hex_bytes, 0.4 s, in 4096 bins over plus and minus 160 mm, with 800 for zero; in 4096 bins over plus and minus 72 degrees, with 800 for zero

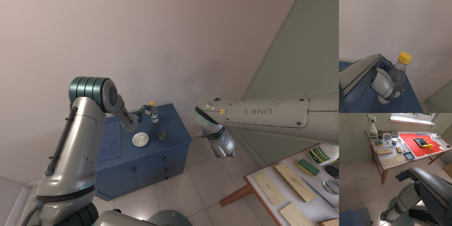R 187 427 248, -5 93 37, 81 26 -52, 93, tips 15 -10 122, 24 104 119, 6 105 123, -8 32 78, -18 32 70. L -102 559 583, 80 47 38, 42 2 -91, 37, tips 14 -20 122, 21 -72 123, 4 -72 123, -13 -74 119, -28 -70 108. Camera 725, 0 71 71, 100 0 0

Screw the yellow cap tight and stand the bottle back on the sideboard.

8008008008008008000198008008008008008008008008008008008008008008005F94237F28997C57C8C14800800800800800800800800800800800800800800800
